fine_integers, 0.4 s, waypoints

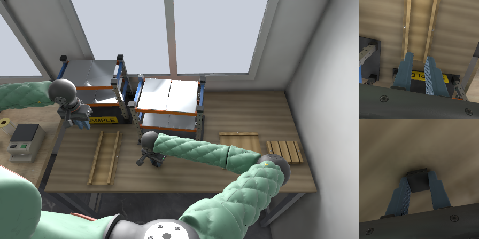R 561 -75 15, 0 0 -100, 37 93 0, 28. L 557 193 313, 0 0 -100, 1 100 0, 19. Base. Camera 51 -285 1107, 58 9 -81, 11 -99 -3
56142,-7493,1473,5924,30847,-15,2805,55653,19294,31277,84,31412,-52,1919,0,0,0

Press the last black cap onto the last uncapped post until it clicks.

56188,-7581,3840,5859,30866,-33,1785,55660,19293,31270,86,31407,-51,1919,-4,3,-1
